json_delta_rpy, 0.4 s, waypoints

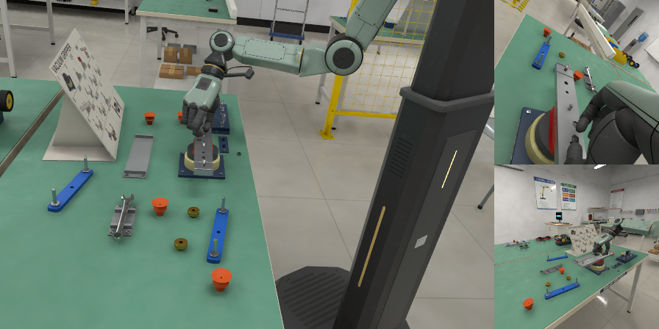R 326 418 890, -3 5 -100, -55 83 6, 9, tips 22 37 129, 23 76 131, 8 53 89, -13 49 79. Base. Camera -645 1004 1432, 69 -54 -48, -56 -82 11

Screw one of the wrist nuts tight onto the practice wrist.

{"arm": {"position": {"x": -2.4, "y": -0.1, "z": 0.4}, "rotation": {"roll": -0.6, "pitch": 0.4, "yaw": 30.2}, "thumb": {"thumb_x": 0.2, "thumb_y": -0.5, "thumb_z": -0.1}, "index": {"index_x": 0.1, "index_y": 0.5, "index_z": -0.2}, "middle": {"middle_x": 0.0, "middle_y": -0.4, "middle_z": -0.2}, "ring": {"ring_x": 0.0, "ring_y": 0.0, "ring_z": -0.6}}}
